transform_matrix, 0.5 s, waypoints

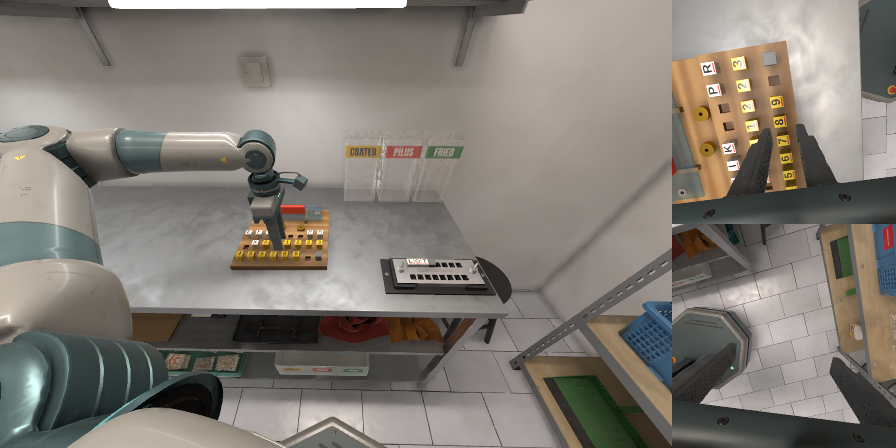R 338 -498 238, 0 0 -100, 0 -100 0, 128. L 471 360 103, 1 -1 -100, -92 -40 0, 33. Base. Head 24 41. Camera 130 34 550, 69 31 -66, 41 -91 0
right matrix: 1.000 0.000 -0.002 0.338 0.000 -1.000 0.003 -0.498 -0.002 -0.003 -1.000 0.238; gripper: 0.128
left matrix: 0.398 -0.917 0.005 0.471 -0.917 -0.398 -0.006 0.360 0.008 -0.002 -1.000 0.103; gripper: 0.033
base: 0.000 0.000 0.000
head: 0.420 0.713

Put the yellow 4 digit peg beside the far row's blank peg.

right matrix: 1.000 0.000 -0.001 0.338 0.000 -1.000 0.001 -0.498 -0.001 -0.001 -1.000 0.238
left matrix: 0.407 -0.914 0.001 0.424 -0.914 -0.407 0.002 0.481 -0.001 -0.002 -1.000 0.067
head: 0.417 0.713
